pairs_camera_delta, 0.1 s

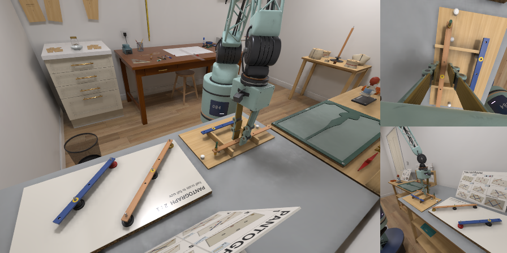R 207 44 732, -3 81 58, -52 -51 68, 30. Base. Camera 512, 3 -81 -58

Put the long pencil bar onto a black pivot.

position x=+0 y=+0 z=+0 rotation rx=-0.1 ry=+0.0 rz=+0.0 grip=-30 | base forward=+0 left=+0 turn_left=+0.0
